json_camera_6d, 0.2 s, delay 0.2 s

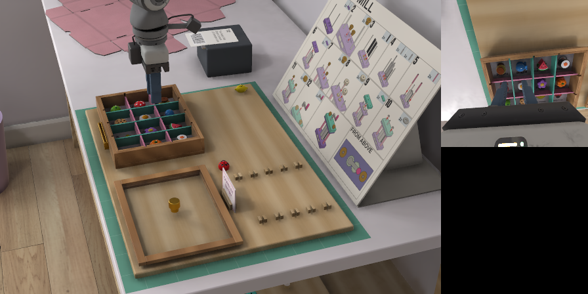R -138 -113 1466, 0 83 55, 28 53 -80, 31. Base. Camera 795, -1 -83 -56
{"arm": {"position": [-0.138, -0.113, 1.466], "rotation": [0.961, -0.151, 0.232, 0.277, 0.534, -0.799], "gripper": 0.031}, "base": [0.000, 0.000, 0.000]}

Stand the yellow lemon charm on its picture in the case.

{"arm": {"position": [-0.040, -0.146, 1.516], "rotation": [0.972, -0.132, 0.196, 0.236, 0.537, -0.810], "gripper": 0.031}, "base": [0.000, 0.000, 0.000]}
